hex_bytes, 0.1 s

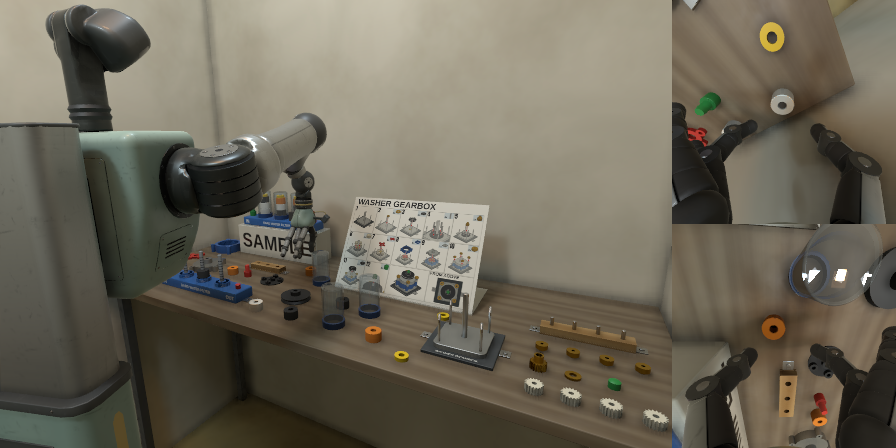R -116 382 1266, -1 100 -5, -43 -5 -90, 61, tips 0 -40 145, 23 102 129, 0 38 147, -23 103 129. L -740 384 1339, -5 98 20, -94 2 -33, 61, tips 0 41 145, 23 -102 129, 0 -39 146, -23 -99 133. Base. Camera 1291, -1 22 97, 100 3 0

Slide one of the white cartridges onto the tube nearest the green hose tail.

82B7D087C8008008008278008008008008008008008008008008008008058018577FD7F677582E800800800800800800800800800800800800800800800
